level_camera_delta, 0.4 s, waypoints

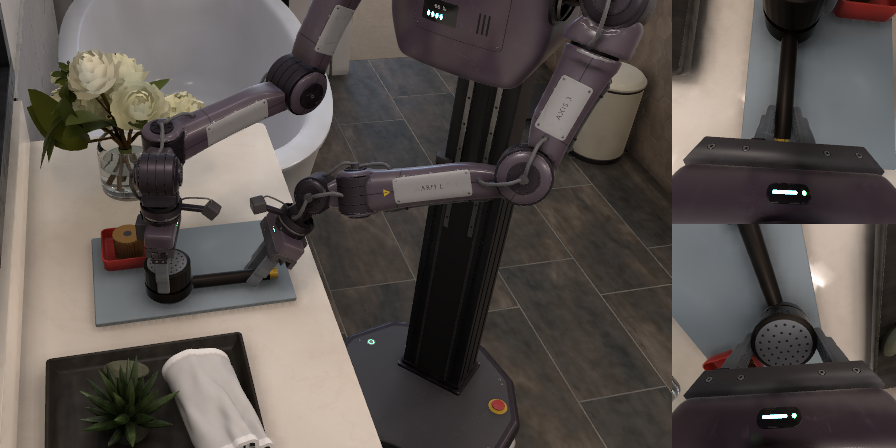R -241 995 1105, 0 100 0, 2 0 -100, 83. L -90 1030 1142, -53 84 -13, -24 0 97, 24. Base. Camera 1057, 4 62 78, 100 -6 0

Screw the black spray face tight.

R499500500500523500488 L500501500500500500489 B500500500
